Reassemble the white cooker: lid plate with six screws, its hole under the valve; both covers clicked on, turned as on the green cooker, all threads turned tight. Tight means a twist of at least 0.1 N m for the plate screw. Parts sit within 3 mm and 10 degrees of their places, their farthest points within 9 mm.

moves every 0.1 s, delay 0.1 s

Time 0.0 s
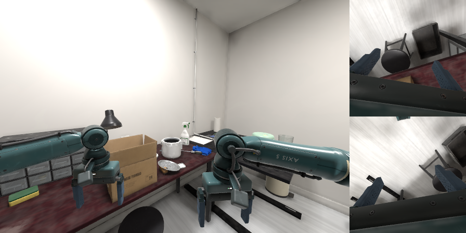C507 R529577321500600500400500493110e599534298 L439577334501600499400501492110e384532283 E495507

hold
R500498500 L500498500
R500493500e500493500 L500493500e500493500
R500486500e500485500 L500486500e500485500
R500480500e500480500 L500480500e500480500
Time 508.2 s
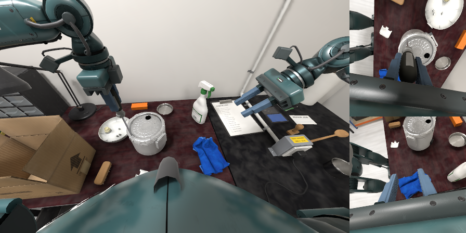C547 R548563320429571498496500600042e628538260 L451561322500600500492500600027e384513288 E498547

L499498498
hold
hold
L500500500
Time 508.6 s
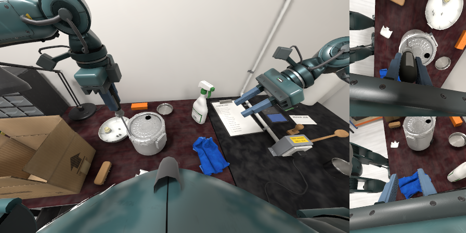C547 R548563320429571498496500600042e628538260 L451560321500600500492500600027e384512287 E498547

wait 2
L500502500
L500503500
L500503500
L500503500
L500503500
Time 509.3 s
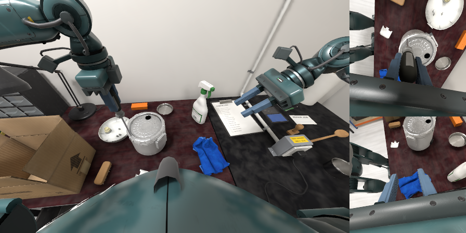C547 R548563320429571498496500600042e628538260 L451561321500600500492500600027e384513287 E498547

L500500500
hold
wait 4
L500498500
L500497500
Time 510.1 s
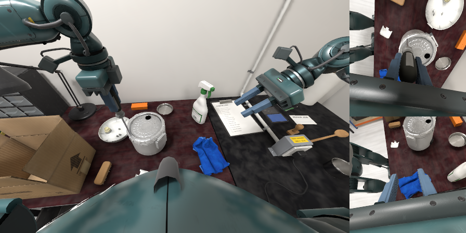C547 R548563320429571498496500600042e628538260 L451561321500600500492500600027e384513287 E498547

hold
L501499500
hold
hold
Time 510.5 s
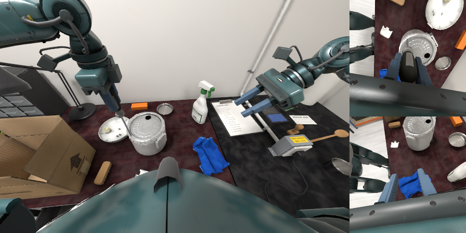C547 R548563320429571498496500600042e628538260 L451561321499600500492500600027e384512287 E498547

hold
L500501500
L501502500
L500503500
L500503500
L500503500
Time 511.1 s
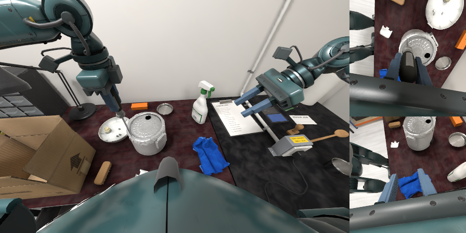C547 R548563320429571498496500600042e628538260 L451561321500600500492500600027e384513288 E498547

L500500500
hold
hold
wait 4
L500501500500508500500
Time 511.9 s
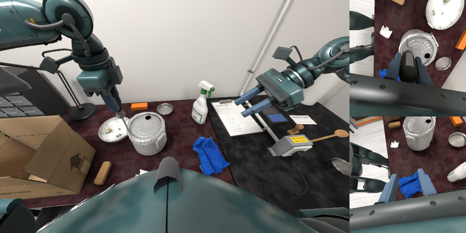C547 R548563320429571498496500600042e628538260 L451562321500600500492500600027e384513288 E498547

L500504500500522500500
L500505501499530500500
L500506501499533500500
L500507501499527500500
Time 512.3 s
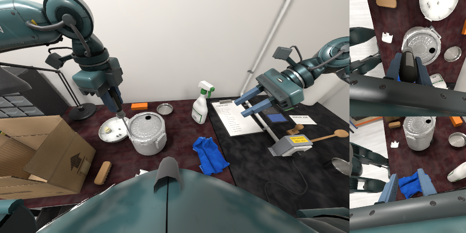C547 R548563320429571498496500600042e627538261 L451562322500600500524500597027e384514288 E498547

L500507501500519500500
L500507501500513500500
L500507501500511500500
L500507501500511500500
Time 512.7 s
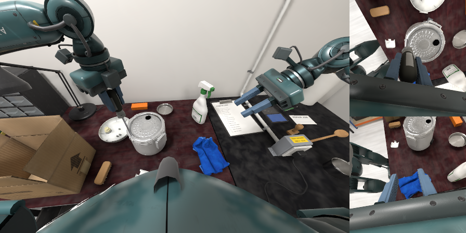C547 R548563320429571498496500600042e627538261 L451562322500600500549500587027e384516289 E498547

L500507501500512500500
L500507501500512500500
L500506501500511500500
L500507501500511500500
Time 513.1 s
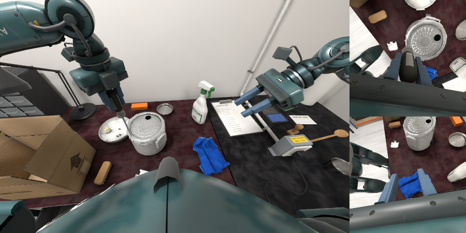C547 R548563320429571498496500600042e627538261 L451562322500600500563500578027e384516290 E498547

L501507501500511500500
L501507501500511500500
L500507501500512500500
L500507501500517500500
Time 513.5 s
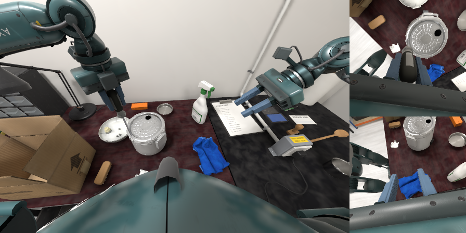C547 R548563320429571498496500600042e627538261 L451562322499600500574501567027e385517290 E498547

L501507501500526500500
L501507501500531500500
L501507501500533500500
L501507501500533499500
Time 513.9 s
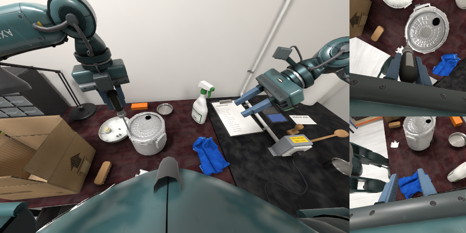C547 R548563320429571498496500600042e627538261 L451562322499600500594501535027e385518291 E498547

L501507501500533499500
L501506501500527499500
L501507501500519500500
L500500501500497500500
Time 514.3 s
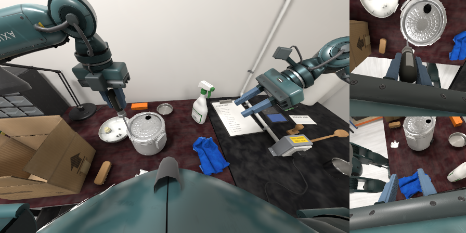C547 R548563320429571498496500600042e627538261 L452562322499600500600501493027e385520292 E498547

hold
hold
hold
hold
L500501500
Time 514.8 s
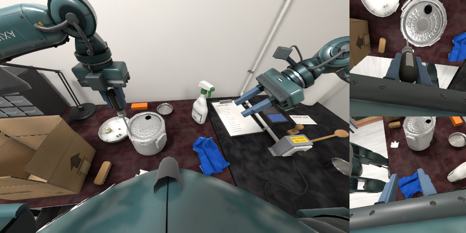C547 R548563320429571498496500600042e627538261 L452562322499600500600501499027e385520291 E498547

L500503500
L500506500
L500508500
L500508500500501500500
hold
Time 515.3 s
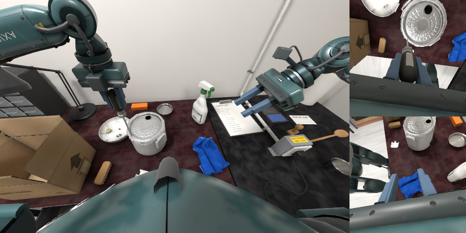C547 R548563320429571498496500600042e627538261 L452562322499600500600501499027e385520292 E498547

L499507501
hold
hold
L500506500
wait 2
L500499501
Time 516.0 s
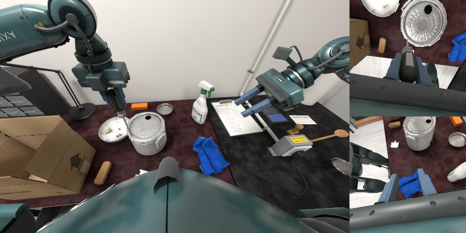C547 R548563320429571498496500600042e627538261 L452562322499600500600501499027e385520292 E498547

L500492501500504500500
L500491500500518500500
L500495499500533500500
L500499500499540500500
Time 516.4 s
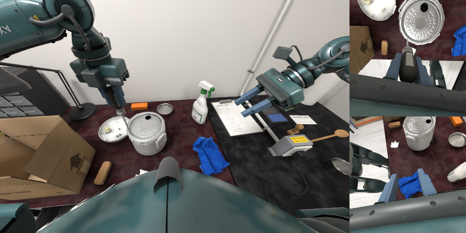C547 R548563320429571498496500600042e627538261 L452559322499600500598501480027e385520292 E498547

L500500501499542500500
L500500500500542500500
L502499499501539500500
L512497499503529495500
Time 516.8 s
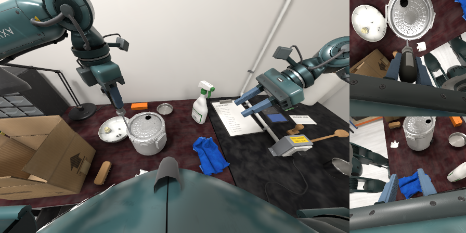C547 R548563320429571498496500600042e628538260 L452559322500600500568500427027e386523292 E498547

L523494499505517490500e499502500
L527493498507512488500e499500499
L528492497507511487500
L528495497507510486500
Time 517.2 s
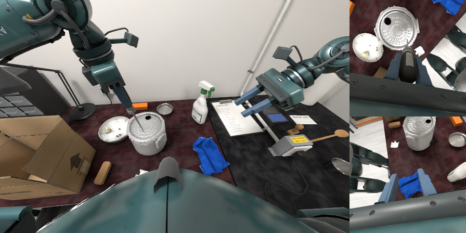C547 R548563320429571498496500600042e627538260 L461557321515599507546500411027e386524293 E498547

R497500500500500500503 L528498498506510486500
R481499499 L527501498505511486500
R464497498 L526503497504511486500
R456496498 L525506496504510486500
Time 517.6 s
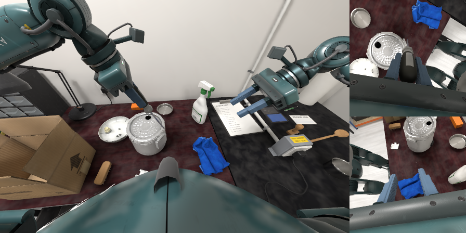C547 R542563320429571498496500600045e627538263 L473556320536593511531499405027e385528293 E498547

R455496498 L525509496503510486500
R456497498 L525511496503511485500
R456497498 L524512496503511485500
R456496498e480496533 L524512496503510485500
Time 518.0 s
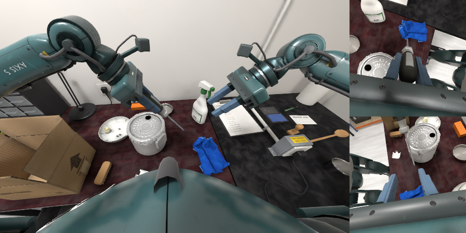C547 R523561319430571498496500600045e621540276 L485560318557582507515498401027e384536293 E498547

R459496498 L523511496503510487500
R474498499 L514507497502506492500
hold
L500500500500500499500
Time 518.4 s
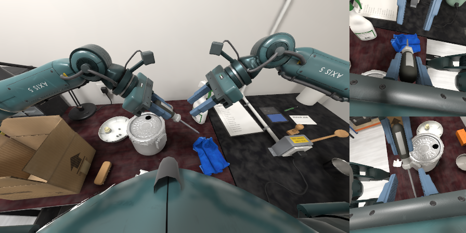C547 R509560319430571497496500600045e613539289 L492564317570572503504500400027e385545293 E498547

hold
R500500500 L500500500
R498501500
R492508499
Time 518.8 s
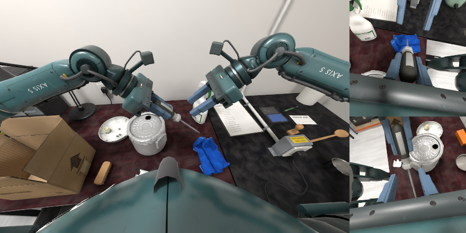C547 R509560319429571498496500600045e613539289 L492564317570571503504500400027e385545293 E498547

R485516499
R482519499
R481519499
R481518498
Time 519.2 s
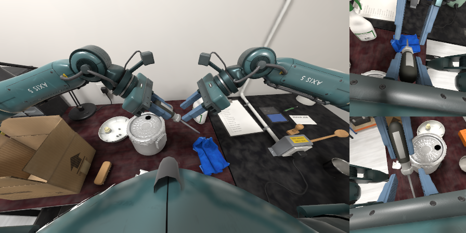C547 R502567319429571497496500600045e610541292 L492564317570571503504500400027e385545293 E498547

R483517498
R490511499
R497504500
hold
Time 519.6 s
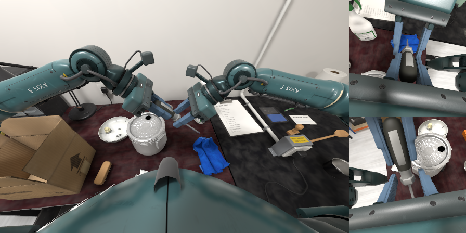C547 R497573318429571498496500600045e606544297 L492564317570571503504500400027e385545293 E498547

hold
R500500500499500500460
R500500500499500500460
R500500500500500500460
hold
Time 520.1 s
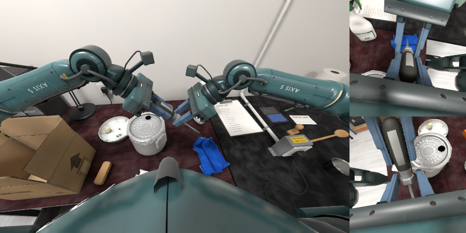C547 R497573318429571497496501600032e606544297 L492564317570571503504500400027e385545293 E498547

hold
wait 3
L500500500500501500518
hold
hold
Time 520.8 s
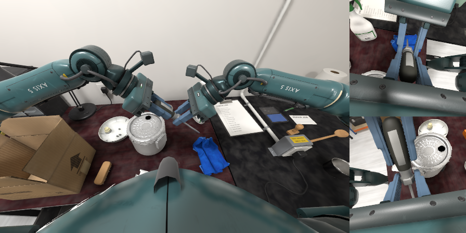C547 R497573318429571497497500600028e606544297 L492564317570571503504500400028e385545293 E498547

hold
hold
hold
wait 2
L486485499
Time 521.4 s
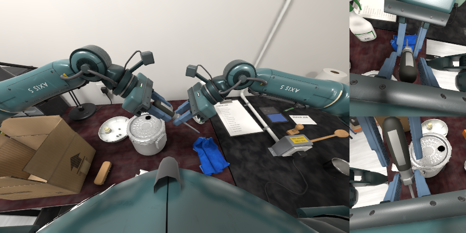C547 R497573318429571497496500600028e606544297 L492564317570571502503500400045e385545293 E498547

L473471499
L467466498
R501500500500499499500 L466468499499500500500
R505505502501493497500 L464472500499500498500
